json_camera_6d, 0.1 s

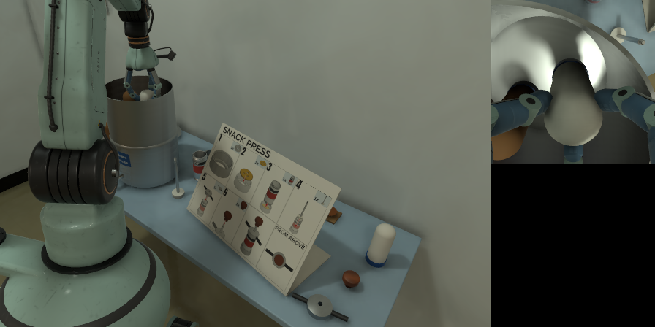R -306 -212 1038, -1 85 53, -12 53 -84, 41, tips 0 -28 146, 25 14 146, -25 15 146. Base. Camera 727, 4 -83 -56
{"arm": {"position": [-0.306, -0.212, 1.038], "rotation": [0.993, 0.067, -0.098, -0.119, 0.527, -0.842], "gripper": 0.041, "thumb": [0.000, -0.028, 0.146], "index": [0.025, 0.014, 0.146], "middle": [-0.025, 0.015, 0.146]}, "base": [0.000, 0.000, 0.000]}

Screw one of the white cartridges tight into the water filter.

{"arm": {"position": [-0.306, -0.210, 1.039], "rotation": [0.993, 0.068, -0.098, -0.119, 0.527, -0.841], "gripper": 0.027, "thumb": [0.000, 0.000, 0.131], "index": [-0.008, -0.006, 0.124], "middle": [0.009, -0.006, 0.123]}, "base": [0.000, 0.000, 0.000]}
